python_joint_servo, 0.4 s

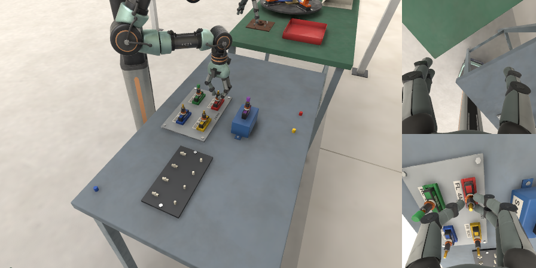R joints -39 6 126 4 -87 47, 208 -253 888, 0 0 -100, 73 -69 0, 16, tips 0 -17 145, 12 16 146, -12 16 146. L joints 19 4 93 4 -111 108, 509 258 994, 0 0 -100, 31 -95 0, 126, tips 0 75 145, 12 -74 147, -12 -74 147. Torso joints 885. Base. Camera -38 -1091 1512, 15 70 -70, 98 -21 0
right.servo_j([-0.678, 0.098, 2.204, 0.077, -1.521, 0.813])
right.gripper.move(0.016)
right.move_thumb(0.000, -0.017, 0.145)
right.move_index(0.012, 0.016, 0.146)
right.move_middle(-0.012, 0.016, 0.146)
left.servo_j([0.332, 0.062, 1.615, 0.063, -1.942, 1.893])
left.gripper.move(0.126)
left.move_thumb(0.000, 0.075, 0.145)
left.move_index(0.012, -0.074, 0.147)
left.move_middle(-0.012, -0.074, 0.147)
torso.move(0.885)
base.move(0.000, 0.000, 0.000)

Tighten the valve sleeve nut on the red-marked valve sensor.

right.servo_j([-0.677, 0.112, 2.203, 0.089, -1.522, -0.092])
right.move_middle(-0.012, 0.017, 0.146)
